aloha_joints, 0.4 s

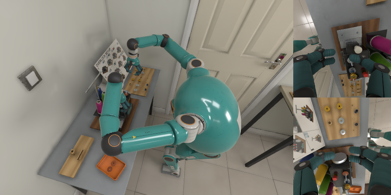R joints 113 67 -61 103 101 -102 -115, 505 -177 212, 1 0 -100, -100 3 -1, 30, tips 0 -24 129, 12 23 130, -12 23 130. L joints 113 66 -61 111 -78 101 63, 465 151 209, 0 0 -100, 99 -16 0, 30, tips 0 24 130, 12 -23 130, -12 -23 131. Torso joints 370. Base. Camera 179 618 918, 17 -64 -75, -95 -30 4
[1.968, 1.158, -1.057, 1.945, -1.353, 1.758, 1.106, 0.24, 0.000, 0.024, 0.130, 0.012, -0.023, 0.130, -0.012, -0.023, 0.131, 1.966, 1.171, -1.071, 1.797, 1.755, -1.773, -2.006, 0.24, 0.000, -0.024, 0.129, 0.012, 0.023, 0.130, -0.012, 0.023, 0.130, 0.370, 0.000, 0.000, 0.000]

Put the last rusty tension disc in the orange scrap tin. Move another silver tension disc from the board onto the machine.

[2.056, 0.850, -1.113, 1.733, -1.416, 1.762, 1.225, 0.24, 0.000, 0.024, 0.130, 0.012, -0.023, 0.131, -0.012, -0.024, 0.131, 1.824, 1.389, -1.033, 1.810, 1.728, -1.731, -2.199, 0.24, 0.000, -0.024, 0.129, 0.012, 0.022, 0.130, -0.012, 0.022, 0.130, 0.370, 0.000, 0.000, 0.000]
